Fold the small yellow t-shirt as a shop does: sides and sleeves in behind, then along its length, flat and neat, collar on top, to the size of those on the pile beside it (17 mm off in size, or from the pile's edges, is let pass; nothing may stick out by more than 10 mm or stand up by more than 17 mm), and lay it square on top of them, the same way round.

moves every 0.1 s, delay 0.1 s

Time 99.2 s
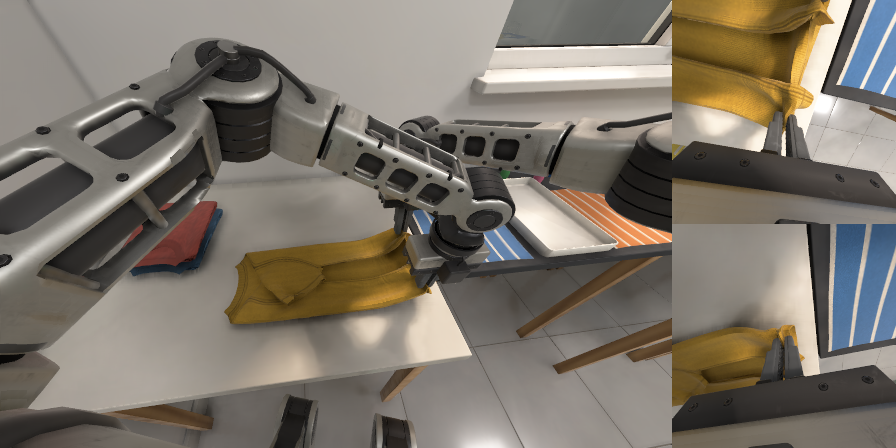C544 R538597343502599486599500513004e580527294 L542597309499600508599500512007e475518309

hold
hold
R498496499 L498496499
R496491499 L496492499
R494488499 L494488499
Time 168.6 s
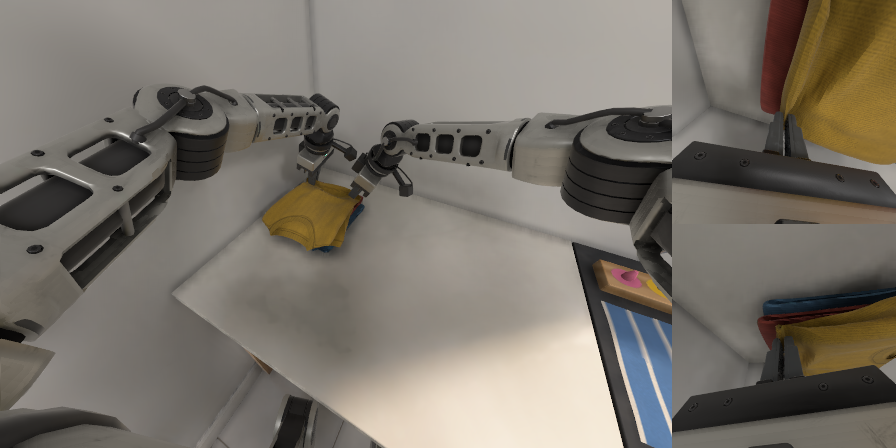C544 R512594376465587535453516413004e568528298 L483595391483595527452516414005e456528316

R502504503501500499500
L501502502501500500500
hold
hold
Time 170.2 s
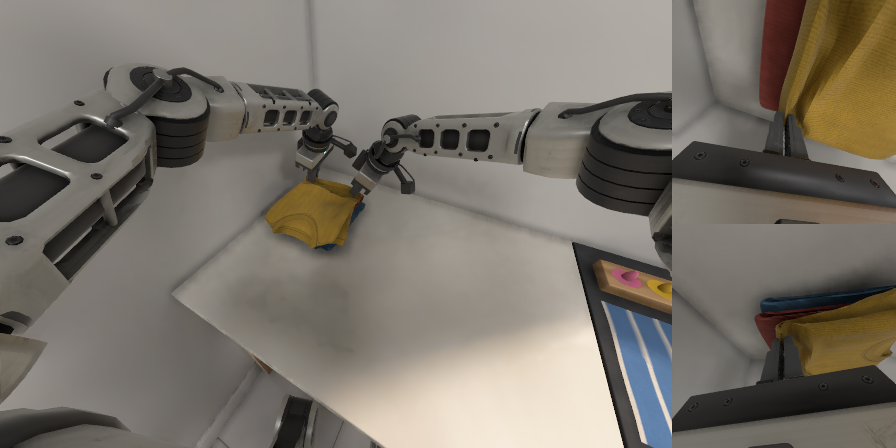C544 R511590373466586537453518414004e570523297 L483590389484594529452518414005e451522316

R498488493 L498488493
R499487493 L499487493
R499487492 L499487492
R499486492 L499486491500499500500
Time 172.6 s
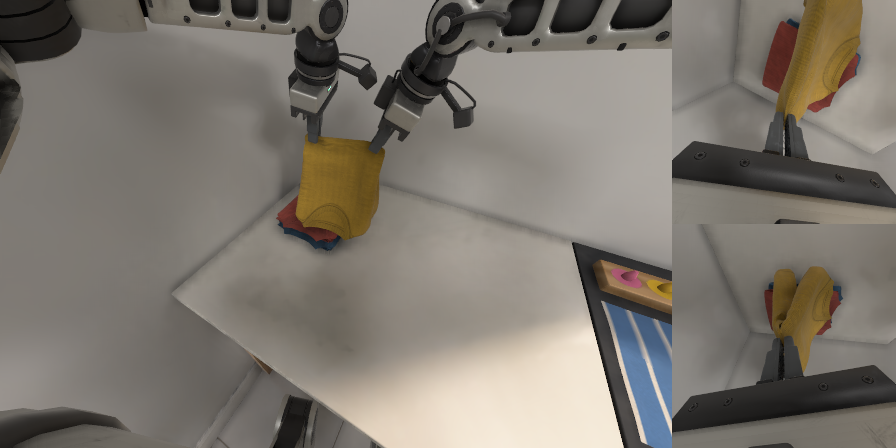C544 R519551358468588536469526409004e584498284 L489551369489594531469526409005e439495307

R507487499502497498500 L505487495502496498500
R506488500501496498500 L505487496501496498500
R507488502501496499500 L505488497501496498500
R507489503502496499500 L505489498501496498500
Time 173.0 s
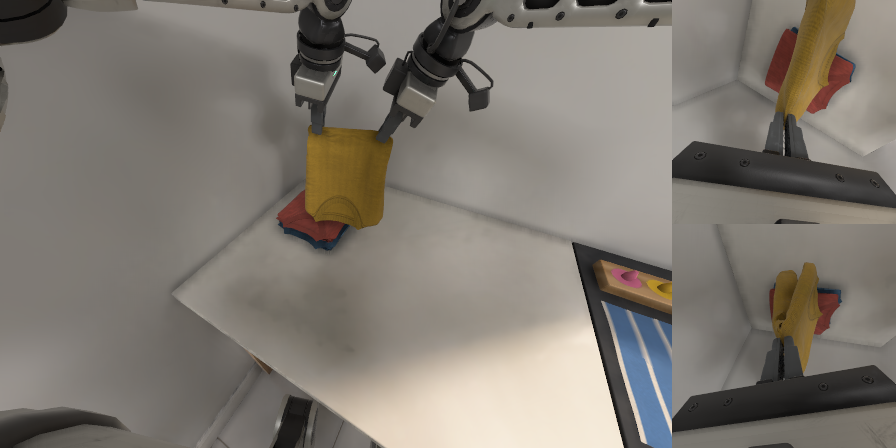C544 R522546358469588536474529408004e586497283 L491546367490594532475529408005e439492305

R506490503502496498500 L505490498502496499500
R505490504501496498500 L505491499502496499500
R505491504501496498500 L504491500501496499500
R505492504501496498500 L504492500501496498500
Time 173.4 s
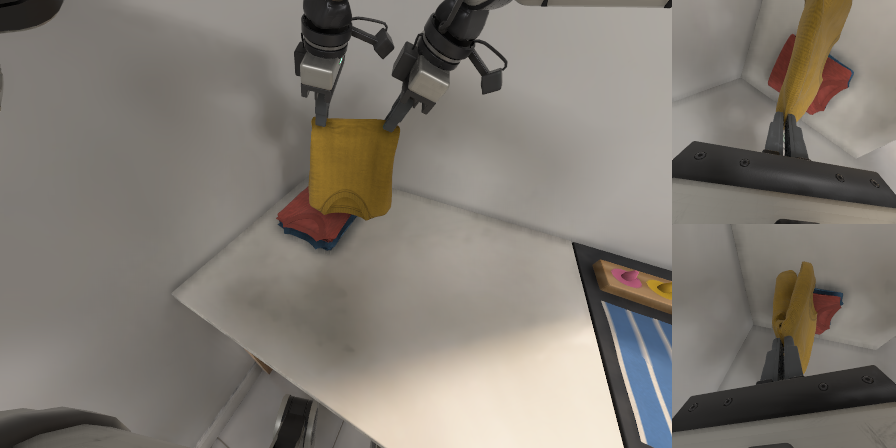C544 R525541360469588536481531407004e586497283 L493542367490594534481531407005e441491305

R504494503501497499500 L504493500501497498500
R502496502501498500500 L502496500501498499500
hold
L500500500
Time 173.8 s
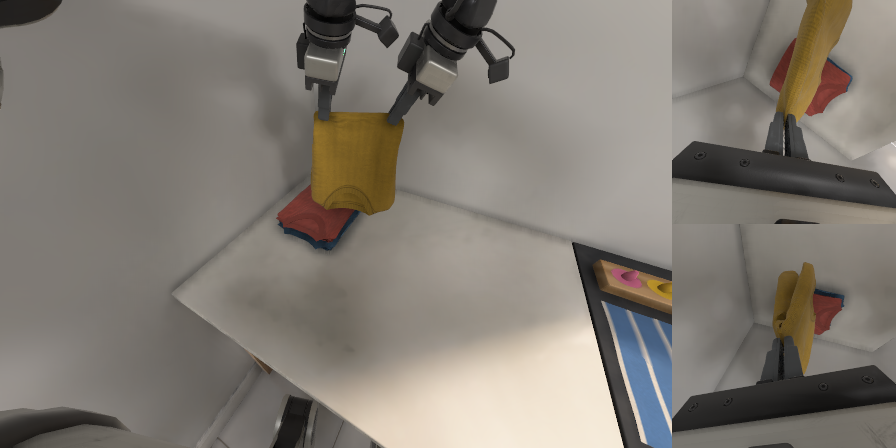C544 R526540361468588536484532407004e586497283 L494540367490593534484533407005e442490304

hold
hold
hold
hold
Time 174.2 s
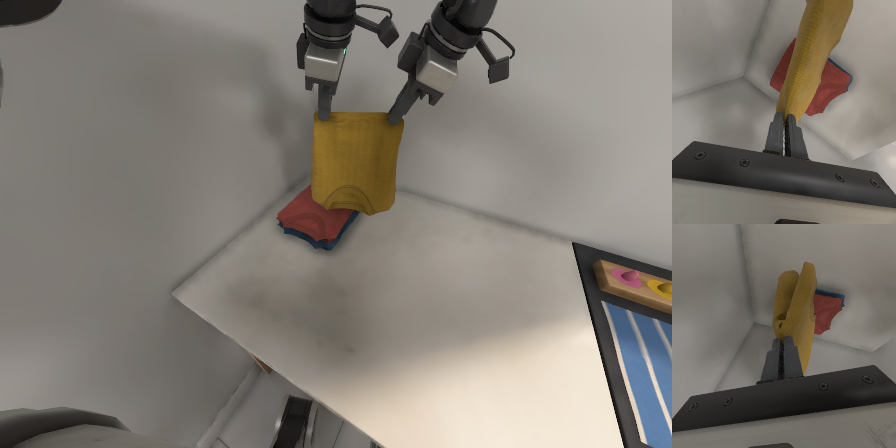C544 R526540361468588536484532407004e586497283 L494540367490593534484533407005e442490304

hold
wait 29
B497500495
B490500482
R501499499 L501499499 B482501464
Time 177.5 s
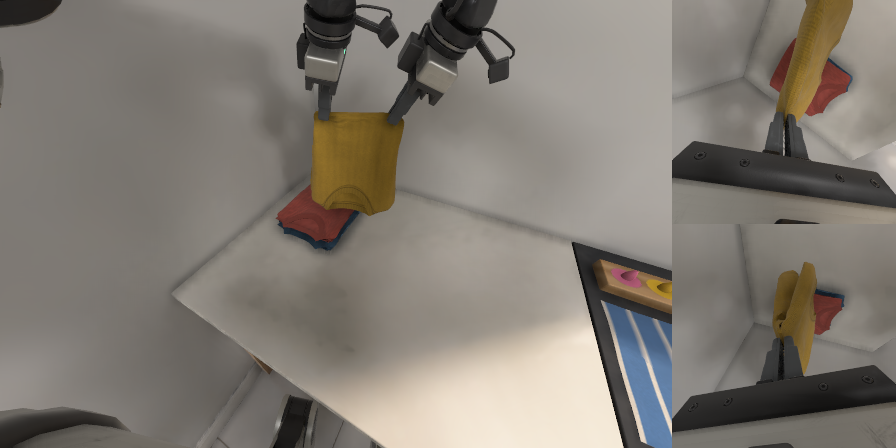C544 R526540361468588536484532407004e586497281 L494540367490593534484532407005e443490304

R502499498 B474501448
R502499499 L502499499 B468502438
B466502434
B468502437
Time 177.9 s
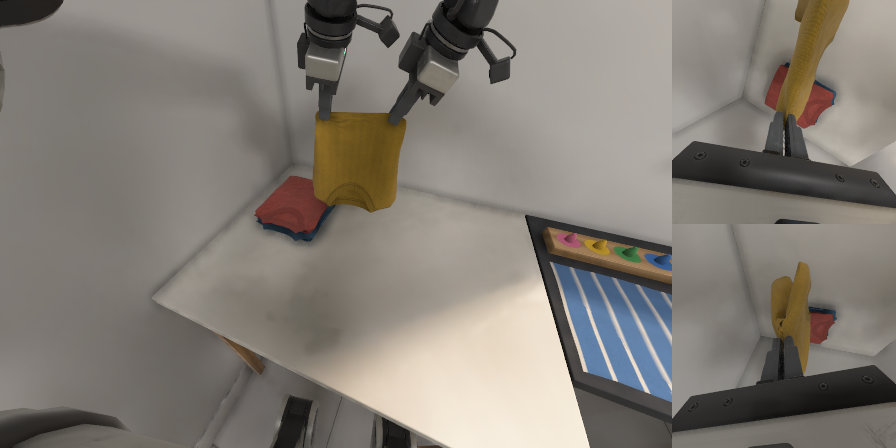C544 R526540361468588536484532407004e587497279 L494540367490593534484532407005e444490304

R500500500 B472501445
B479501458
B487501474
R498501501
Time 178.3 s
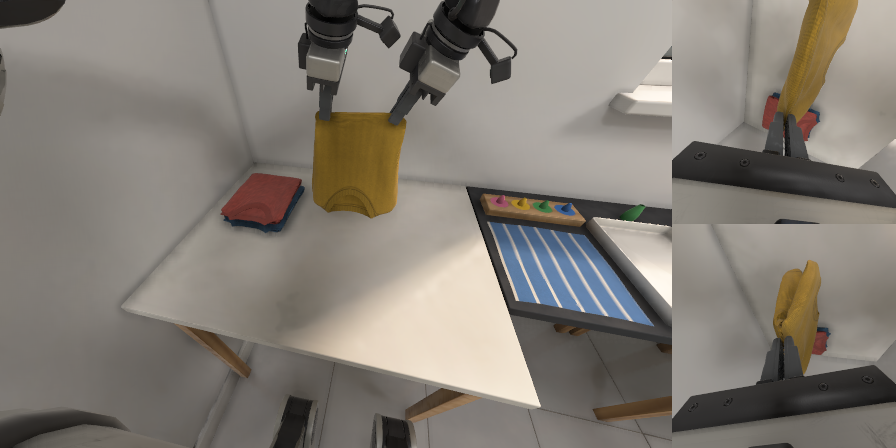C544 R527539361468588536484533407004e586497282 L494540367490593535484533407005e442490305

R497501502 L498501502
hold
L499500500
hold
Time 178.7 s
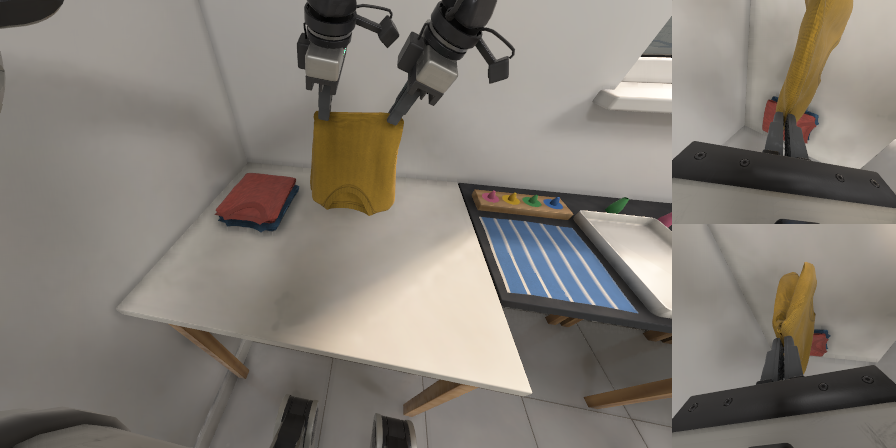C544 R526540361468588536484532407004e586497283 L494540367490593534484533407005e442490304

hold
hold
hold
hold
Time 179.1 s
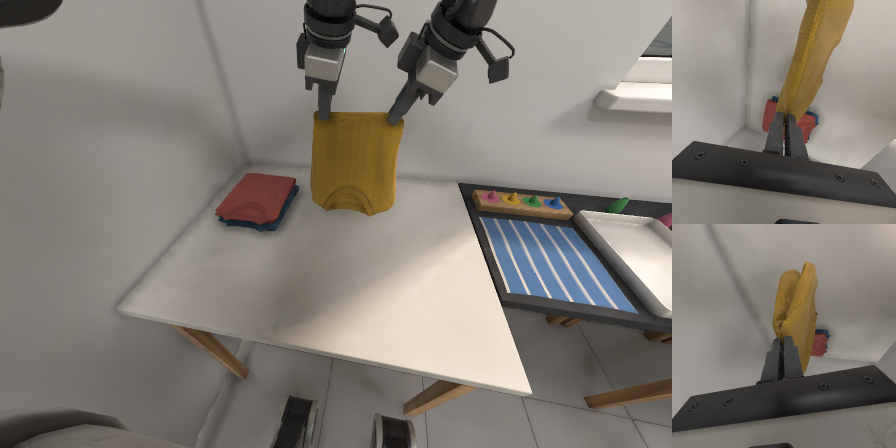C544 R526540361468588536484532407004e586497283 L494540367490593534484533407005e442490304

R500500500
hold
hold
hold
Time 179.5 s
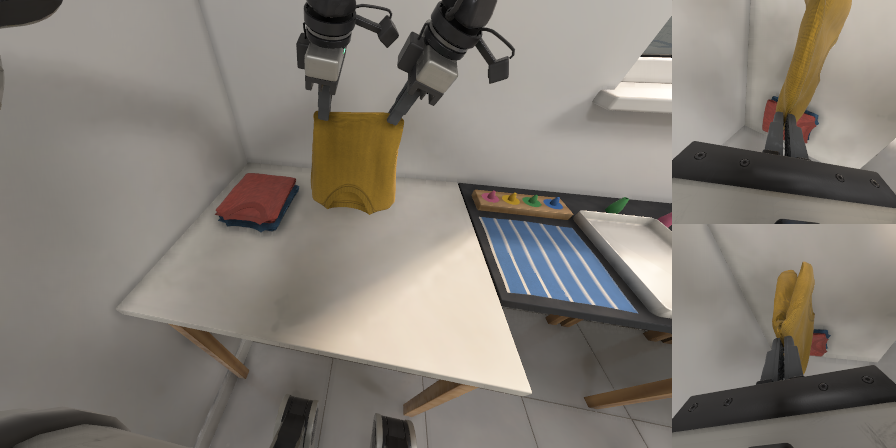C544 R526540361468588536484532407004e586497283 L494540367490593534484533407005e442490304

hold
hold
hold
hold
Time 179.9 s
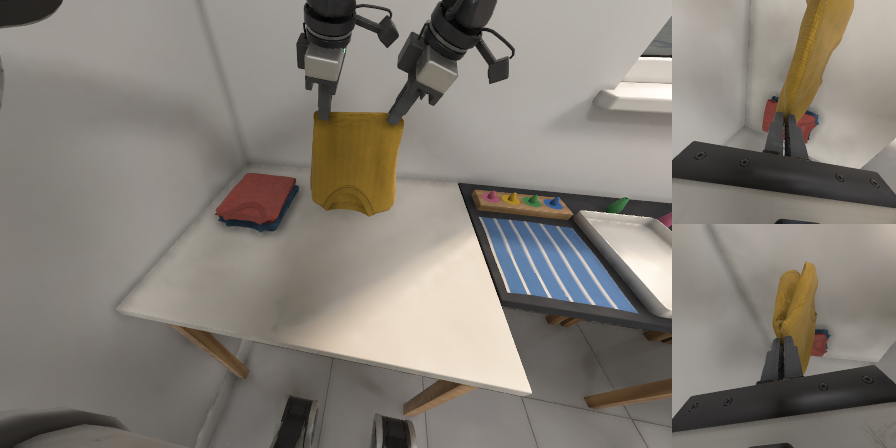C544 R526540361468588536484532407004e586497283 L494540367490593534484533407005e442490304

hold
hold
hold
hold
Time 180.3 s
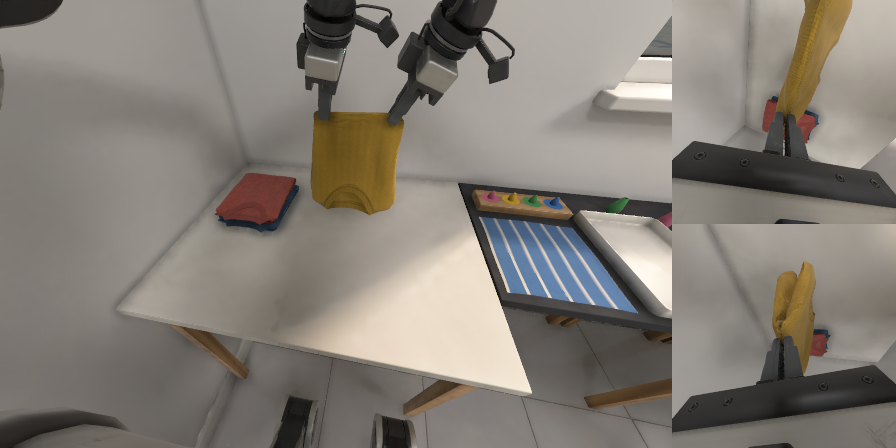C544 R526540361468588536484532407004e586497283 L494540367490593534484533407005e442490304

hold
hold
hold
R502500504500501499500 L502500504500501499500
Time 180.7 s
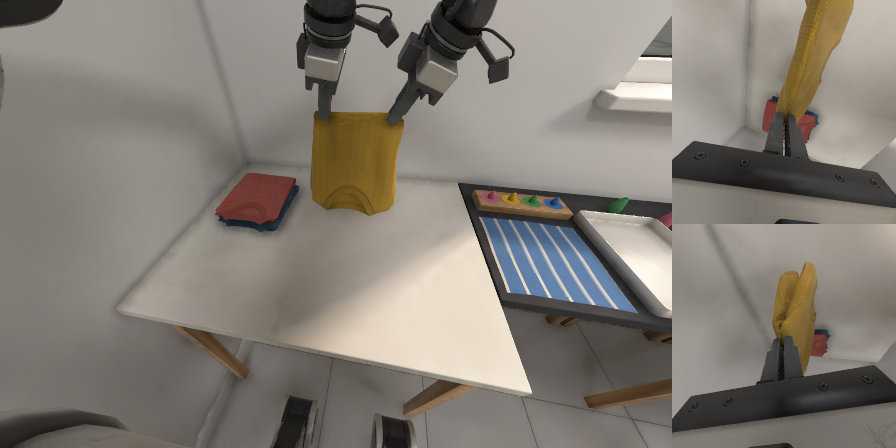C544 R526540361468588536484532407004e586497283 L494540367490593534484533407005e442490304

R504500508501501498500 L503500508
R505500510501501497500 L504501510501501498500
R506500510501501497500 L505501511502501498500
R505501511501501497500 L505500511502501497500
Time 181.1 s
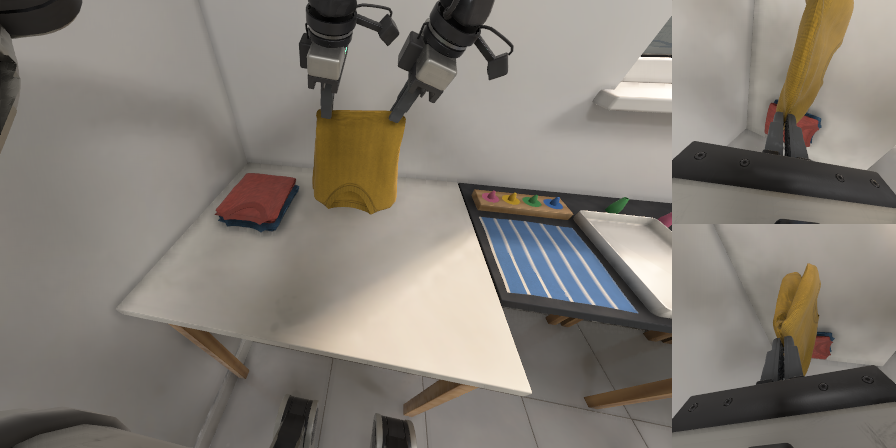C544 R528539365472588537484534407004e583497284 L496540371493593535484534407005e444492306

R506501512501501498500 L506500512501501497500
R506501513501501497500 L506501512501501497500
R506501513501501497500 L506501512501501497500
R506501512502501497500 L506501512502501497500
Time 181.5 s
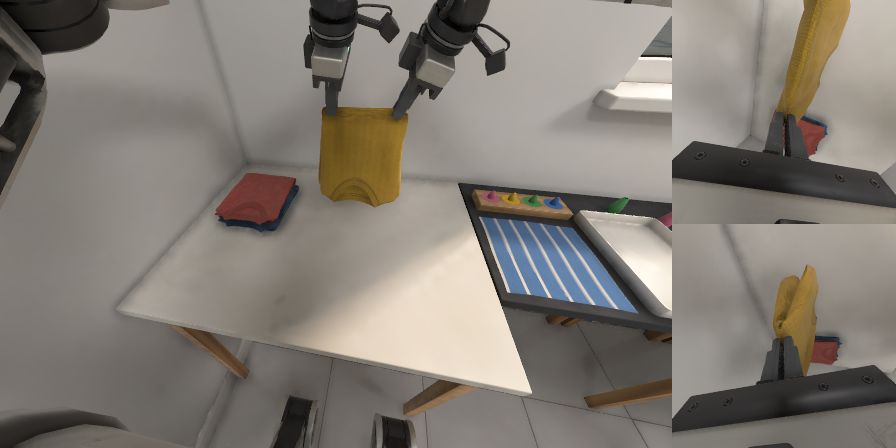C544 R530540370476589538484536408004e579498287 L498540376497593537484536408005e446495307

R506501512502502497500 L506502512502501497500
R507501513502502497500 L506501513502501497500
R506502513501501496500 L506501513501501497500
R506502513502501496500 L506502513501502496500
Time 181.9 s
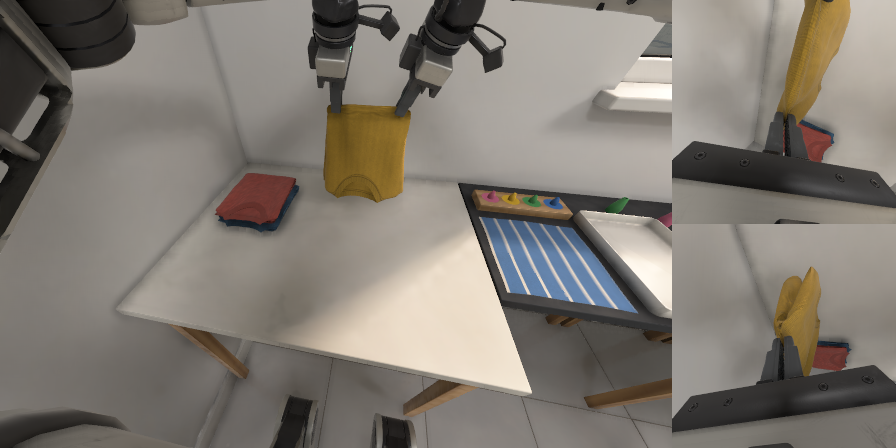C544 R533541376481589541484538409004e575500289 L501541381502592538485538409005e449498309

R506502513502502497500 L506502513502502496500
R507502513502502497500 L507503513503501497500
R507503513502501496500 L507503513502501497500
R508504514502502496500 L507504514502502496500
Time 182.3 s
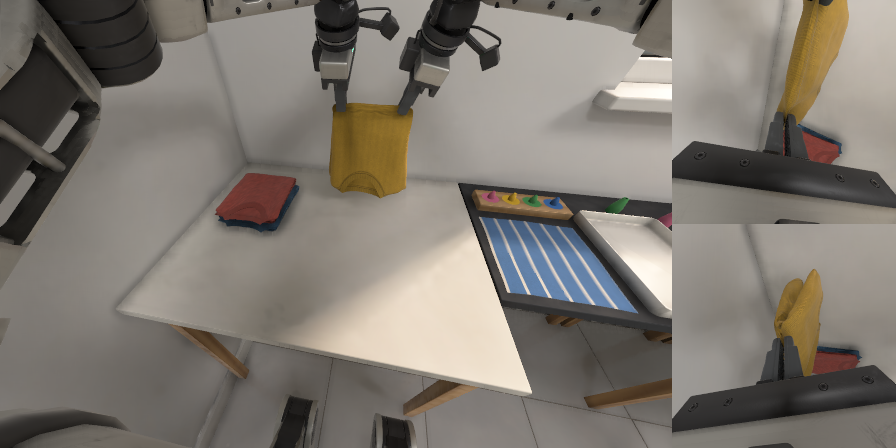C544 R536542381486589543485541410004e571502291 L503542387508591541485541410005e452502310

R507505514503502495500 L508504514503502495500
R508507514503502495500 L508506514503502496500
R508507514503502496500 L507507514503502496500
R507508513502502496500 L507509512503502496500
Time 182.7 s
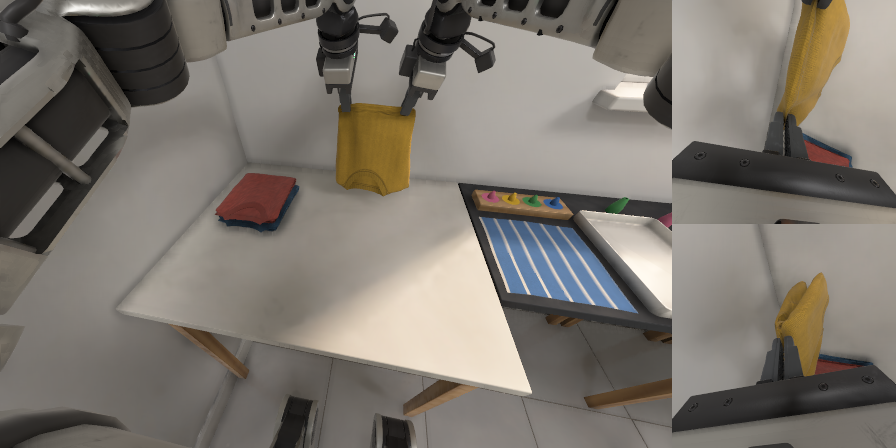C544 R539545387493588547485546412004e565505293 L507545393515589543485545412005e456506312

R505509510502502496500 L505509510502502497500
R503509506 L503509507501501498500e504504500
R502509504 L502508503501500498500
R501509500501500500500 L501509499501500499500
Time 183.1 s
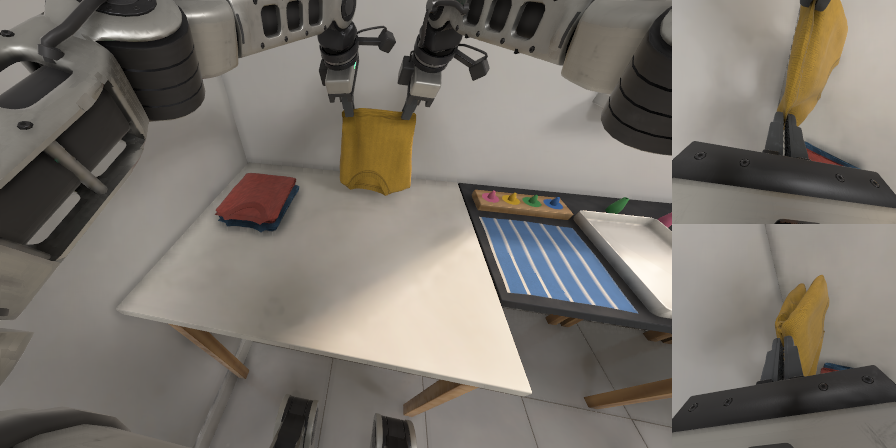C544 R541549390497588548485547413003e562509295 L508549396519587545485548413005e457508312

R499510496 L499510496
R499511493 L499511493
R499512491 L499511491
R499512490 L498512490
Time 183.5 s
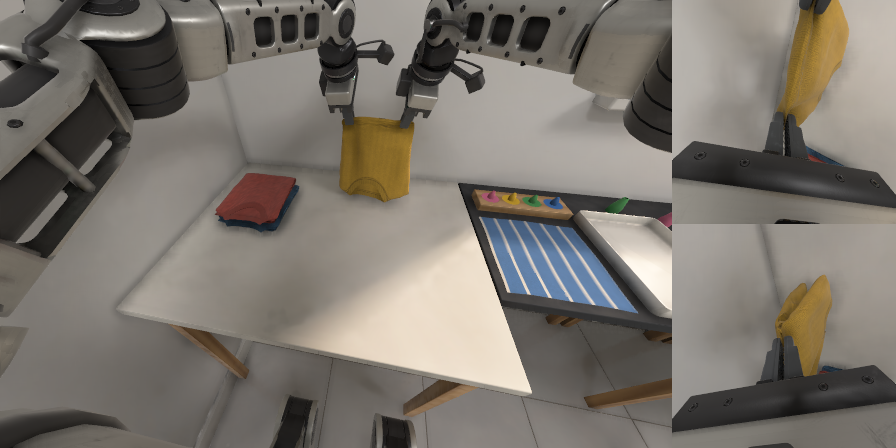C544 R540553388497587549485548414003e568507294 L508554393519587545485548414005e451508313

R498512489 L498512490
R498512488 L498512488
R498512487 L497512487
R497512486 L497512485
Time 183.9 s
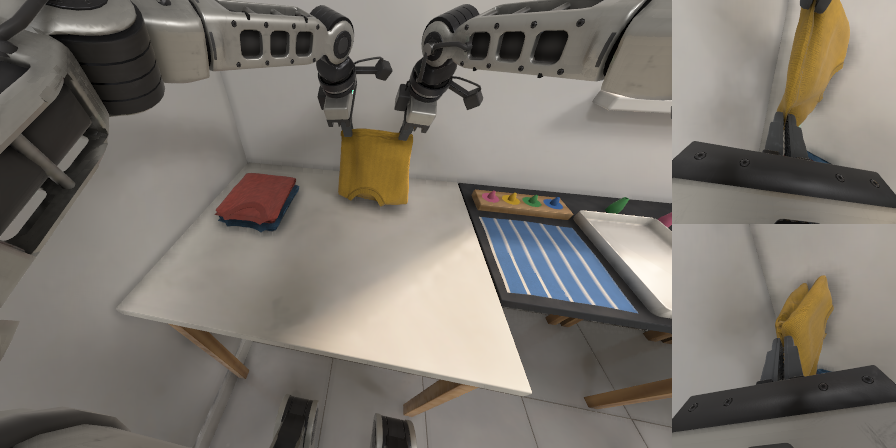C544 R539559383497587549485548414003e574506292 L507559388519587545485548414005e445507313

R497512485e509492494 L497512485
R498513483 L497512484
R497512483 L497513483e489494497
R497513483 L497514483
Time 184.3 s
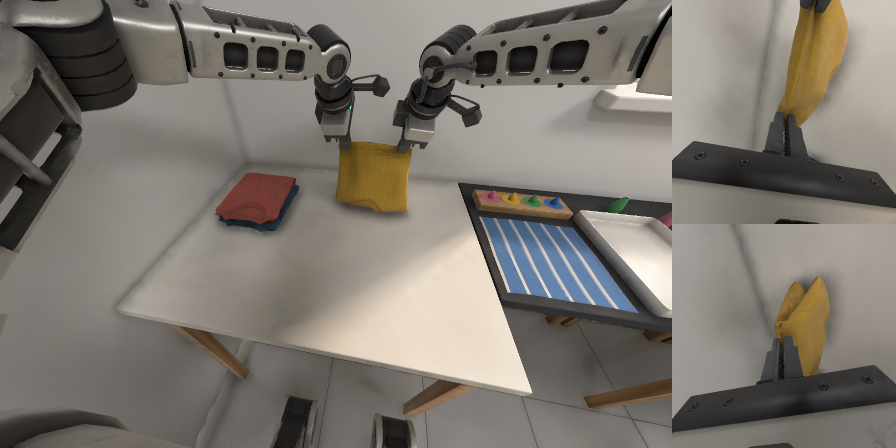C544 R538564376497587549485548414003e578503289 L506564381519587545485548414005e440505312

R497514483 L497514483
R497515483 L497514483
R498516483 L497515483
R497516483 L497516483
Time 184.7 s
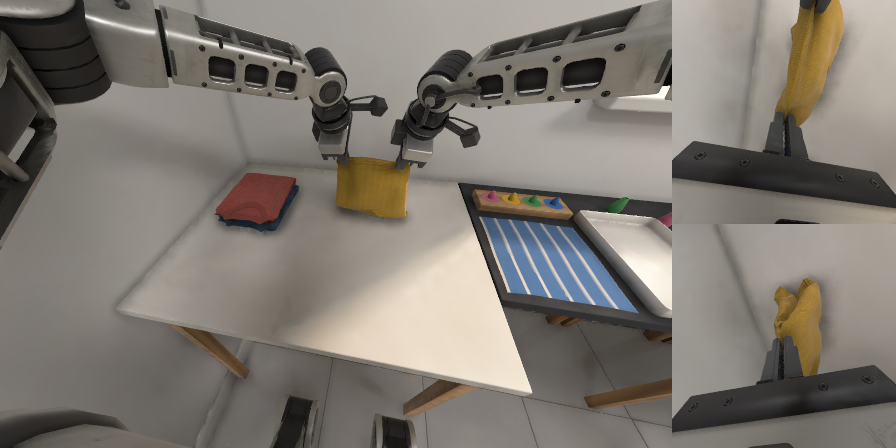C544 R537570368497587549485548414003e582501287 L505570374519587545485548414005e436504311

R497516482 L497517482
R497516482 L496517482
R497517482e508506500 L497516482e496497499
R497517483e508508500 L497516483e497497499
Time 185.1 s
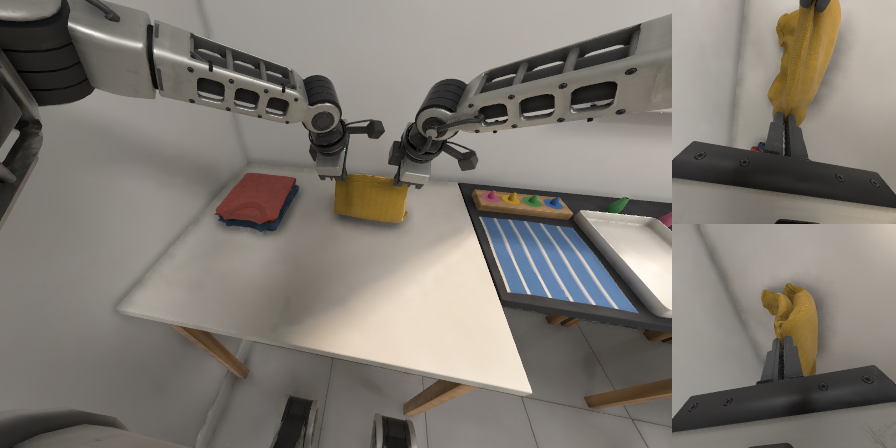C544 R536577361497587549485548414003e584501286 L503578366519587545485548414005e433504310

R497517483 L497516483
R497516483 L496517483e494507501
R497516484e504506501 L497516484e492512503
R497516484499500500500e507512502 L498516484499500500500e493511503
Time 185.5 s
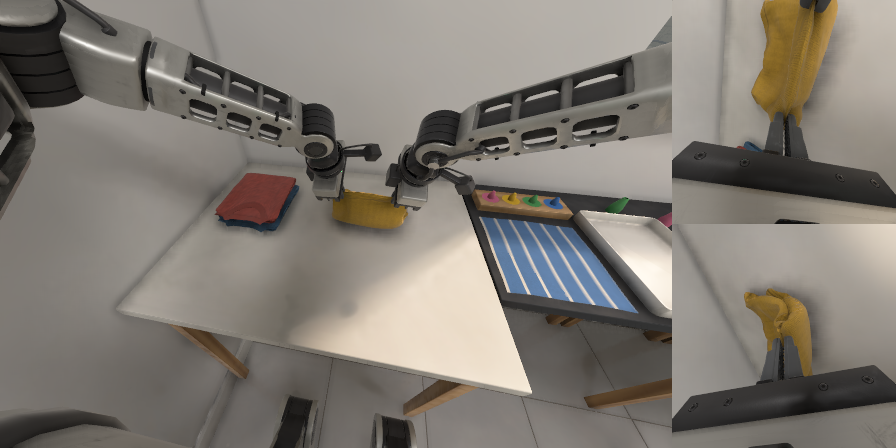C544 R534584353497587549485548414003e586503286 L502585359519587545485548414005e430507311

R497516484e505511502 L497516484
R498516484e503507501 L497516484
R498515485 L497515485
R498515486 L498515486
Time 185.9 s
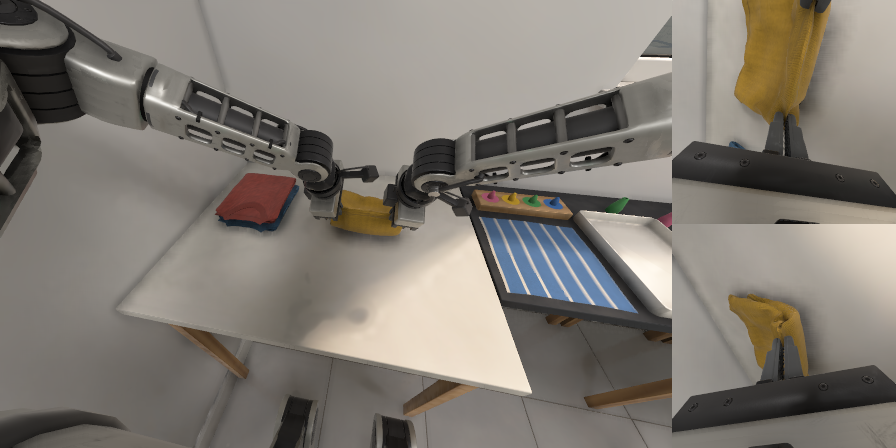C544 R533591347497587548485547413003e588507287 L501592352519587545485548413005e429509311

R498515486499500500500 L498514486499500500500
R498513487 L498513487
R498511489 L497512489499500501500
R498511490499500500500 L497511490
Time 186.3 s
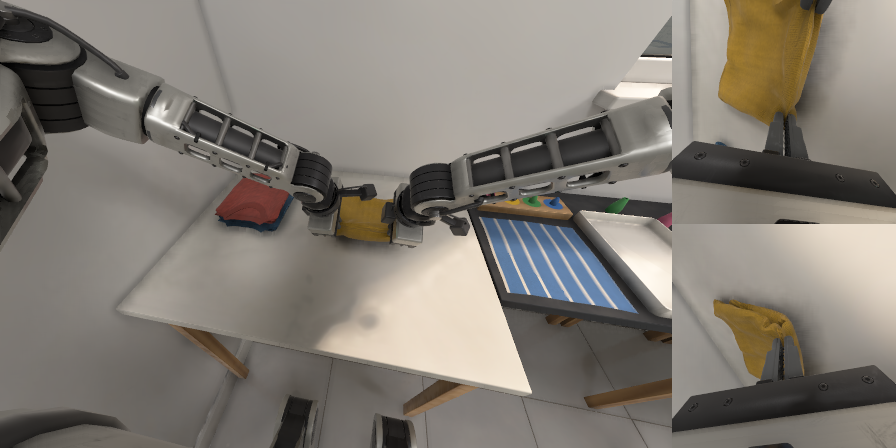C544 R532597341497588548485547413003e588509287 L500597347519588544485547413005e429512312

R498511490e502510502 L498510490
R498509491e505513501 L499509491
R499508492e504512501 L499508492499500500500
R499507493499500500500e502508501 L499508493
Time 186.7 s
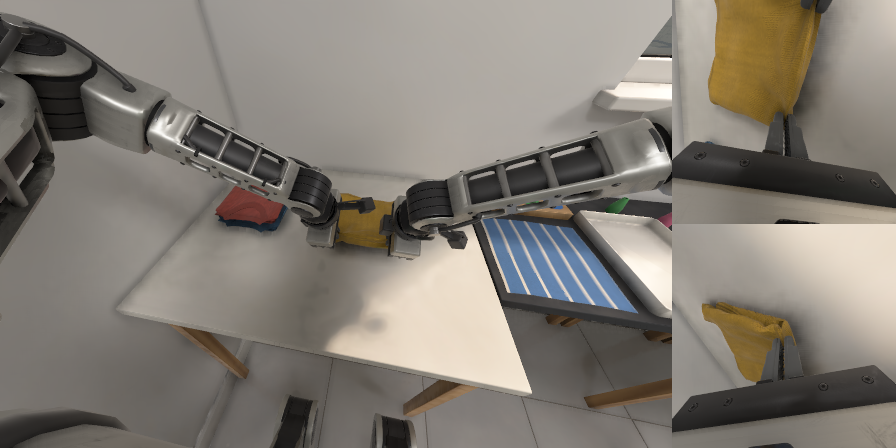C544 R532601337497588547485546412004e590514288 L499601343518588543485546412005e429514313

R499507494 L499507493e497508501
R499506494 L499506494499501500500e495511501
R499506494499501500500 L499505495e496511501
R499505495 L498505495499500500500
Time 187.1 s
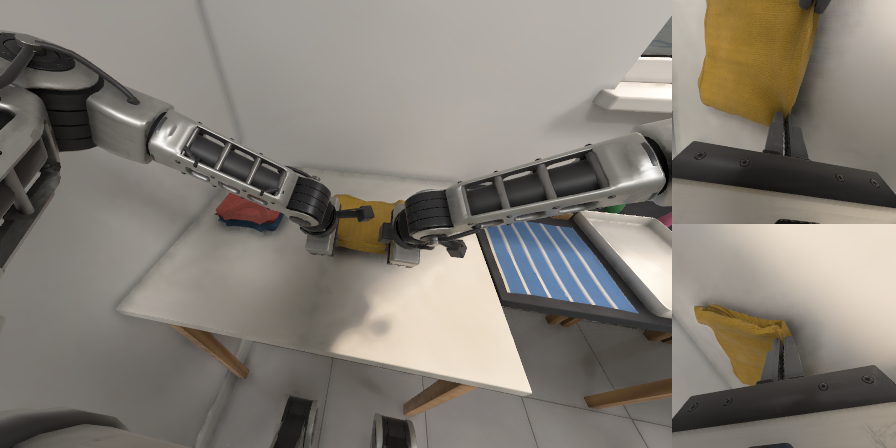C544 R531604335497589546485545412004e590516288 L499604340518589542485544412005e427518313

R499505496499500500500 L499505495
R499505496 L499505496
R500504496 L500504497
L500502498
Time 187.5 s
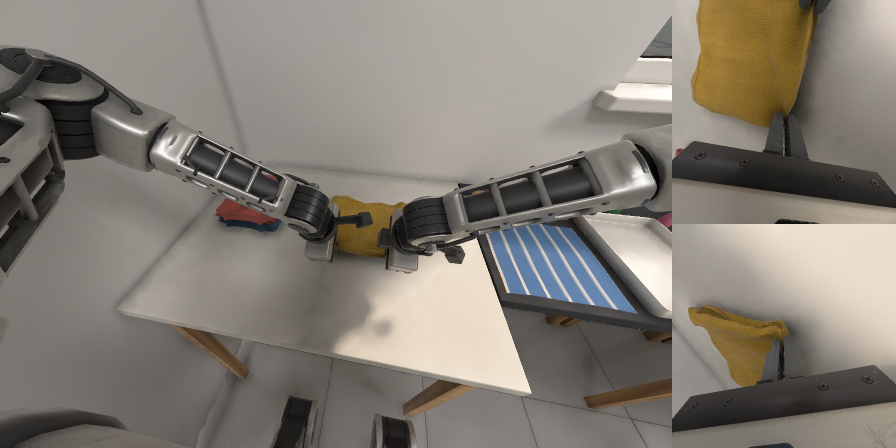C544 R531606333497589545485544412004e590517289 L499606339519589542485544412005e427520313

R500502499 L500501499499500501500
R500502500499500500500
L500501500
hold
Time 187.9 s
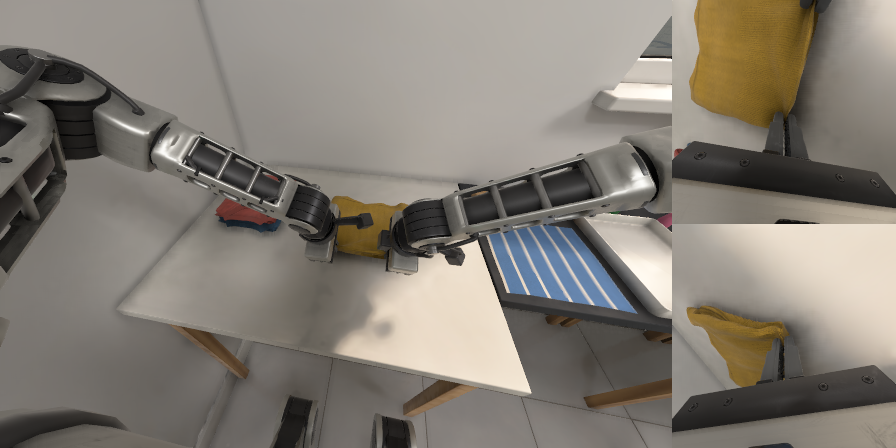C544 R531606333497589545485544411004e590517289 L499606338518589541485544411005e427520313

hold
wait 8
R500501500500500500526 L500501500500500500525
hold
hold
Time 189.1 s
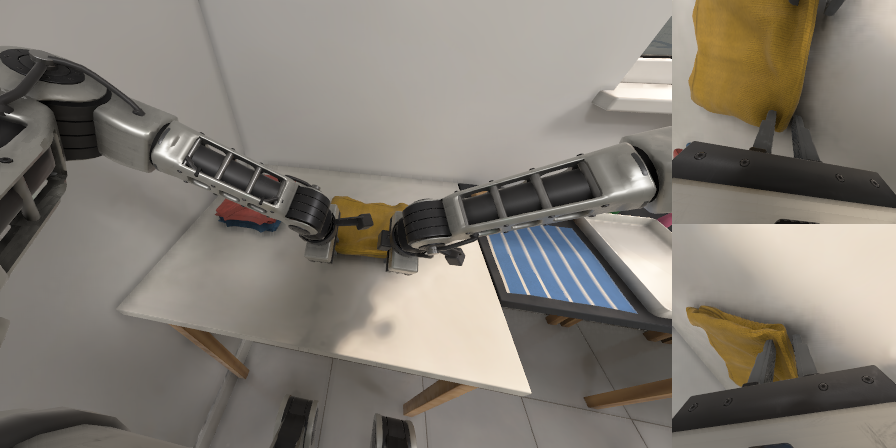C544 R531606333497589545485544411030e590517289 L498606338518589541485544411030e427520313

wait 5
R500499500 L500499500
R500496497499500500500 L499496498
R499491494 L499491495499500500500
R499488493499500500500 L499488493
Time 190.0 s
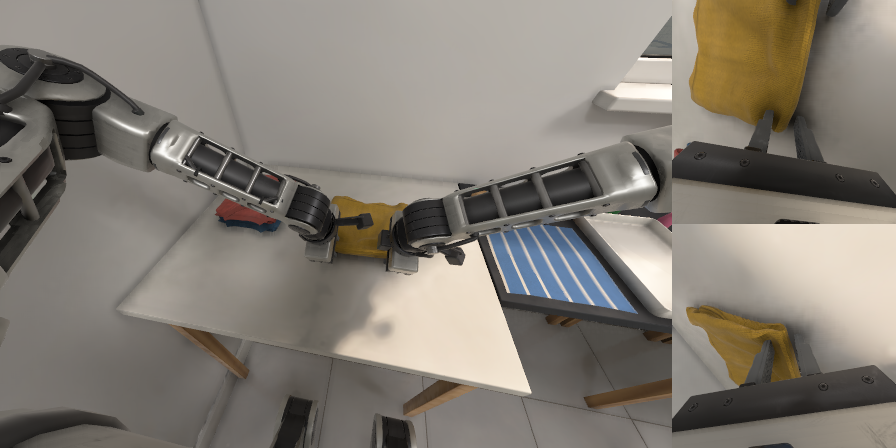C544 R531605332497590544485543411030e590516288 L498605338518590541485544411030e426518313

R499487494499500501500 L499487493498500500500
R499486495498500501500 L499486495
R500485497498500500500 L499485497498500500500
R501485500498500500500 L499485500498500501500
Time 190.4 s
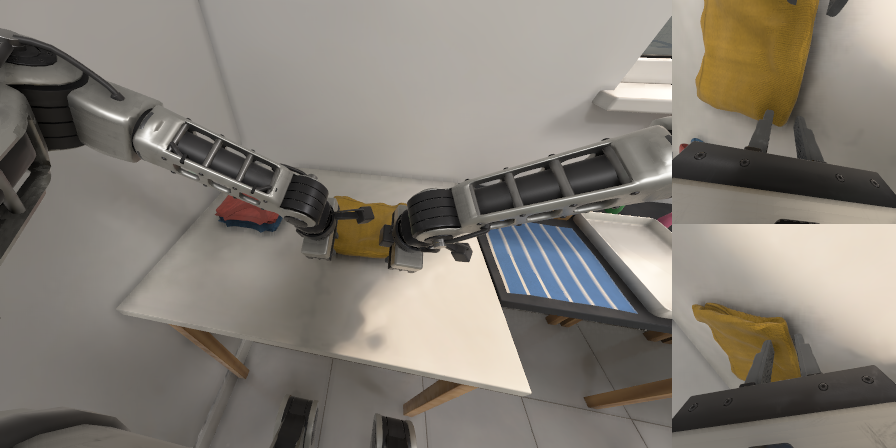C544 R530599329496591542485541410030e592512286 L498599335518590539485542410030e424515311

R501485504497500500500 L500485504497500501500
R502485509497500500500 L501484509497500501500
R503484513497500500500 L501483513497500501500
R505484517496501500500 L501484517497500501500
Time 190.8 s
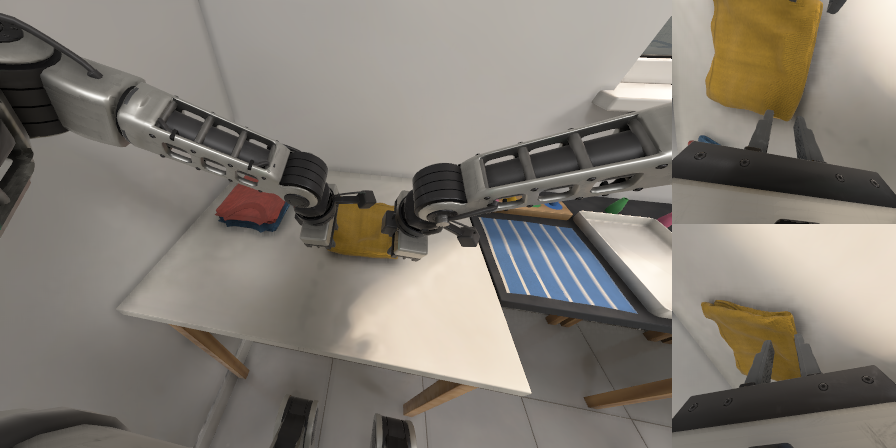C544 R531592332496592539485538409030e592509285 L498592337517592535484538409030e424511310

R506484520496501500500 L502485521496500501500
R506487522496500500500 L503487523496500501500e506495500
R506490523496500500500 L502490524497499501500
R506494523497500500500e494502504 L502493523497499501500
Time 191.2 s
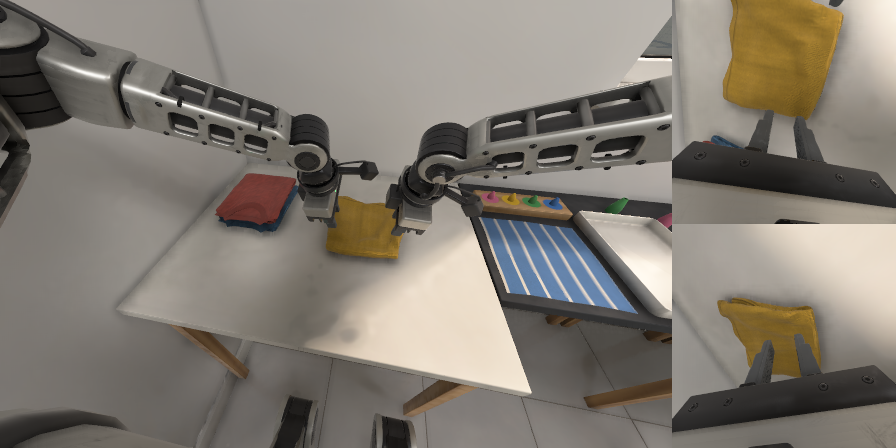C544 R533586341496594533484532407030e591508285 L499586346515594530484532407030e426509310

R505496522497500500500e493503505 L502497522497500501500
R505499521497500500500e492505506 L503499521497500501500
R505500520498500500500 L502500521497500502500
R505500520498500500500 L502500521498500501500
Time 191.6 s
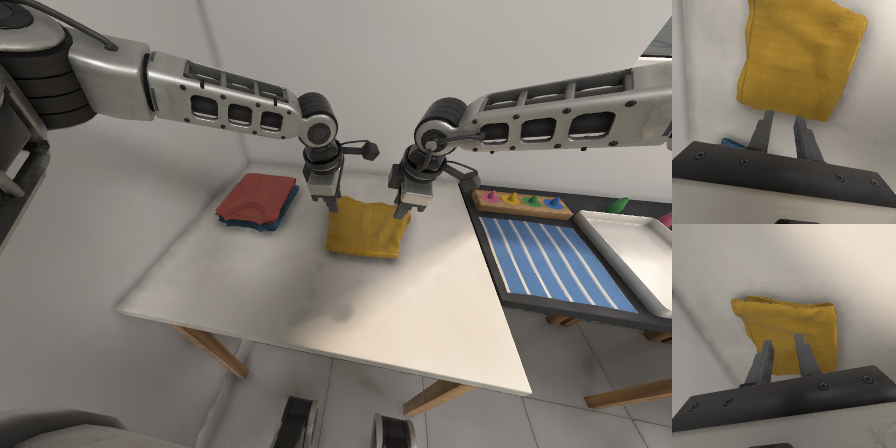C544 R536585350496596528484527405030e588510288 L500584356513596525484527405030e431512312

R505500520498500500500 L502500521498500501500
R505501519498500500500 L502500521
R505500519498501500500 L502500520498500501500
R504500519498501500500 L503500519
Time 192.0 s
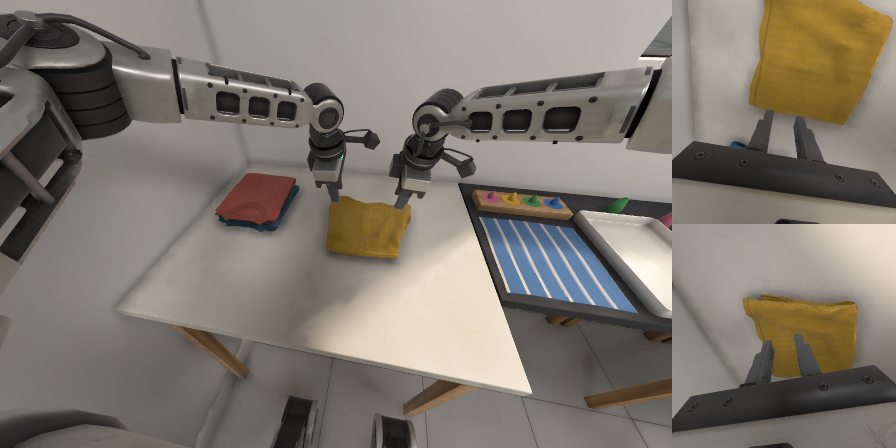C544 R538585358496597525484524404030e584514291 L500585365512597522483524404030e436515314

R504500518498500500500 L502501518498499501500
R504500517498500500500 L502500517
R504500516 L502500516499500500500
R503500514499500500500 L502500514499500500500
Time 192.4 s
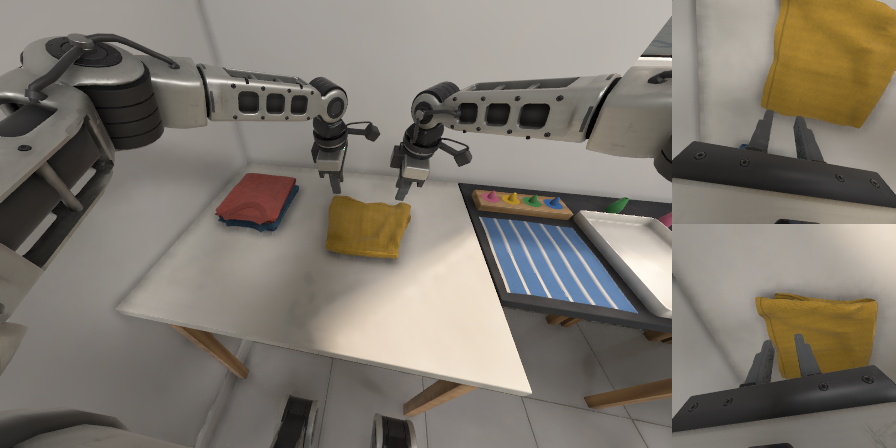C544 R540585366496597522483521404030e578518294 L501585373511597520484521404030e442519315

R502500512499500500500 L502500512499500501500
R502500508 L501499508
L500500503500500500500
hold
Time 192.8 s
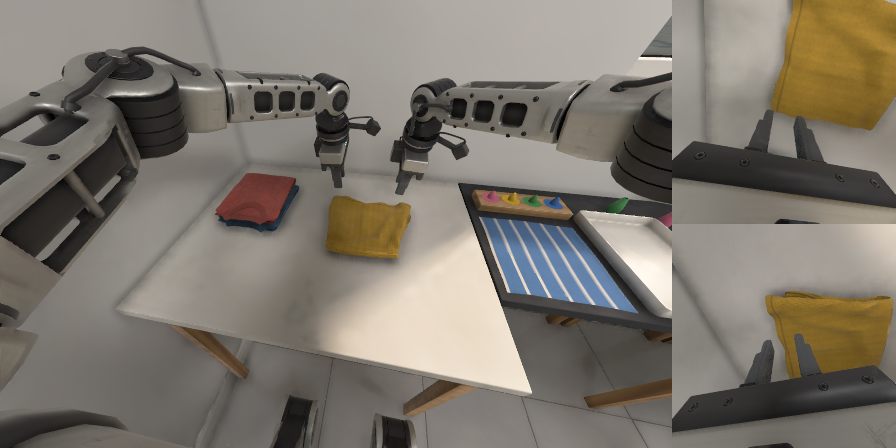C544 R541585370496598521483520403030e575520295 L502585377510598518483520403030e446521316

hold
hold
R500500498 L500500499 B501500500
R499500496 L499500497e498494499 B503500500
R499500495 L499500494 B506500500
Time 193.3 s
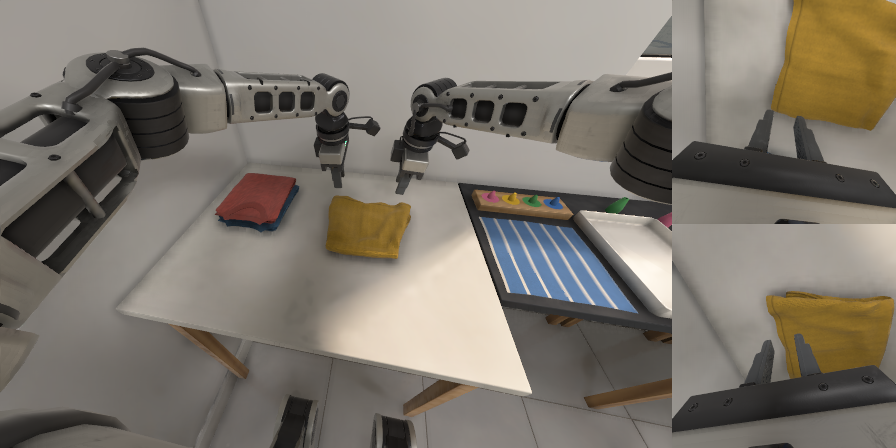C544 R540585370496598521483520403030e576520295 L502585376510598518483520403030e446520316

R499500493 L499500492 B508500500
R499500491 L498500491 B510500500
R498500488 L498500489 B512500500
R498500487 L498500487 B513500500
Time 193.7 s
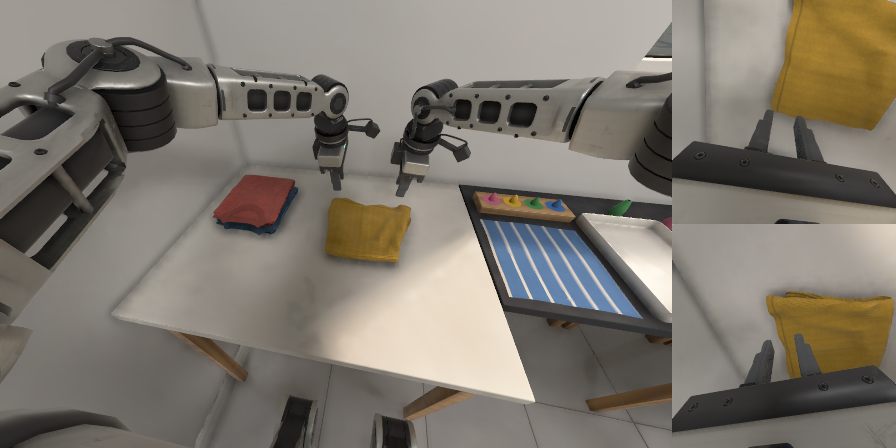C544 R540585366496598521483520404030e579518294 L501585373510598519483520403030e442518316

R498500486 L498500486 B514500500
R497500485 L498499485 B515500500
R497500485 L497500485 B516500500
R498500485 L497501485 B516500501
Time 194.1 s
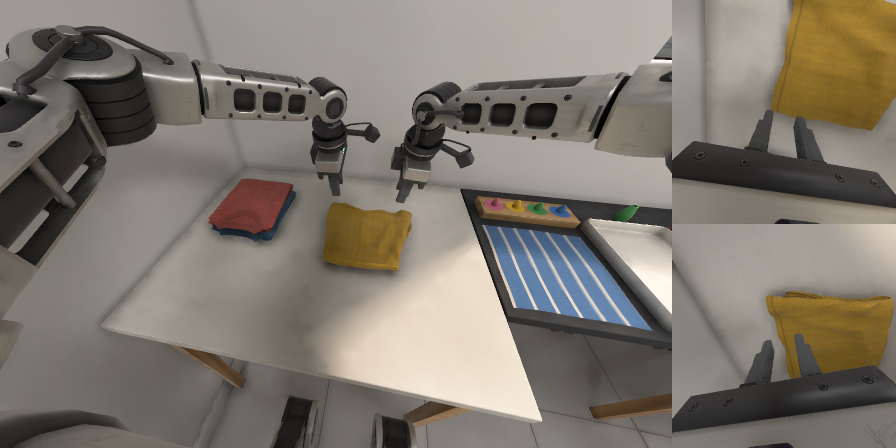C544 R539585360496598521483520404030e583515292 L501584367510598519483520404030e437515315

R498500485 L497500485 B515500501
R497501485 L498500485 B515500500
R498500486 L497500486 B514500500
R498500488 L498500488 B513500500
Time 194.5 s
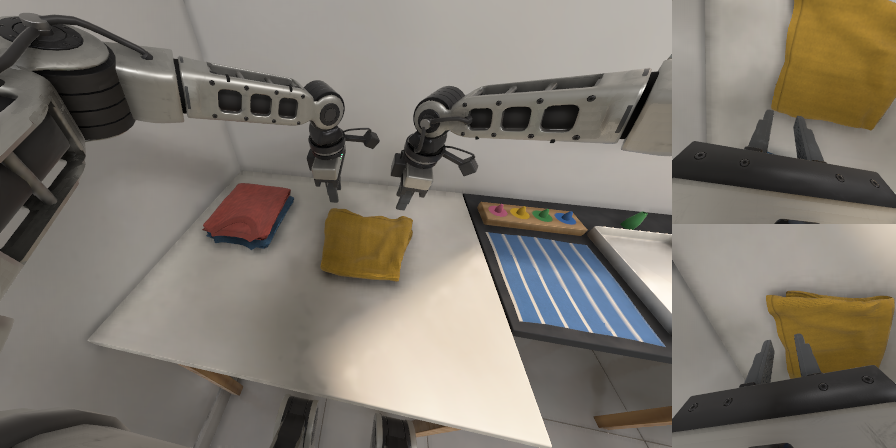C544 R538585354496598521483520404030e587513290 L499585360510598519483520403030e433514314

R498500489 L498500490e496494498 B511500500
R498500491 L499500491 B509500500
R499500493 L499500493 B507500500
R499500495 L499500495 B504500500
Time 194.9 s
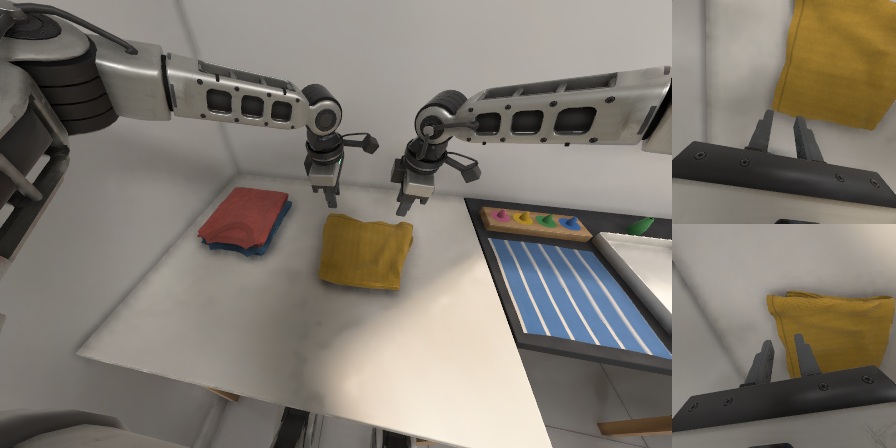C544 R537585349496598521483520403030e588512289 L499585356510598519483520403030e431512313

B502500500
hold
hold
hold
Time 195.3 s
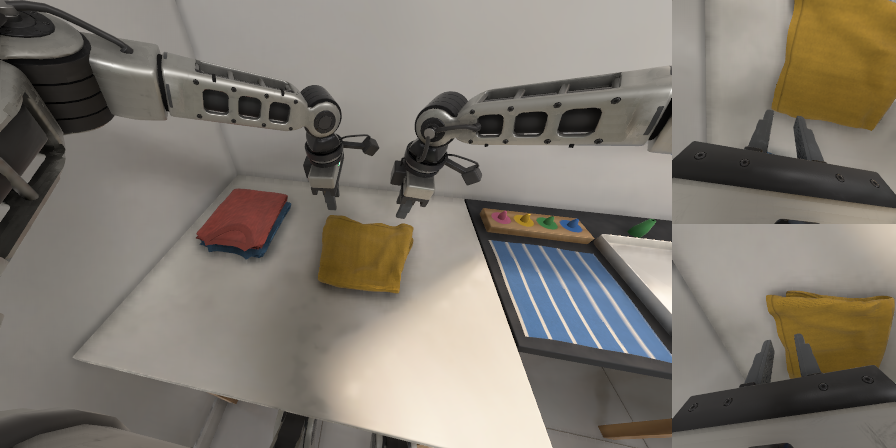C544 R537585348496598521483520403030e588512288 L498585355510598519483520403030e431512313

R500500500500500500494 L500500500500500500494
R501503500498500500500 L500503501498500501500
R502505501496500500500 L500505501496500501500
R503507502495500500500 L500507502495500502500
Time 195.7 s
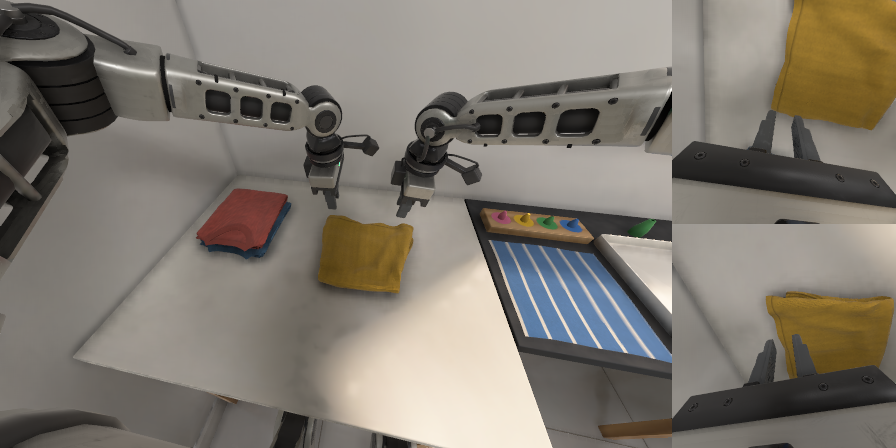C544 R537586349496598518483517403024e588513289 L498586355509598516483517403024e432513313

R504508502494500500500 L499509502495500502500
R504510502493500500500 L499510503494500502500
R504510502493500500500 L499510503493500502500
R505511502493500500500 L499510503493500503500
